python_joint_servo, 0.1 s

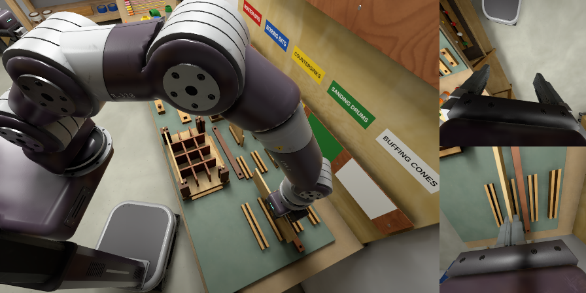R joints 92 49 18 79 2 34 56, 46 -649 127, 2 1 -100, 50 -86 0, 5. L joints -3 8 15 118 0 39 3, 374 173 301, 0 0 -100, 0 100 0, 94. Torso joints 821. Base. Camera -134 -513 679, 55 7 -83, 13 -99 0
right.servo_j([1.613, 0.862, 0.314, 1.373, 0.040, 0.601, 0.969])
right.gripper.move(0.005)
left.servo_j([-0.045, 0.146, 0.262, 2.055, 0.000, 0.679, 0.045])
left.gripper.move(0.094)
torso.move(0.821)
base.move(0.000, 0.000, 0.000)

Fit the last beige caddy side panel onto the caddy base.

right.servo_j([1.543, 0.725, 0.370, 1.526, 0.046, 0.529, 1.033])
right.gripper.move(0.000)
left.servo_j([-0.045, 0.146, 0.262, 2.055, 0.001, 0.679, 0.045])
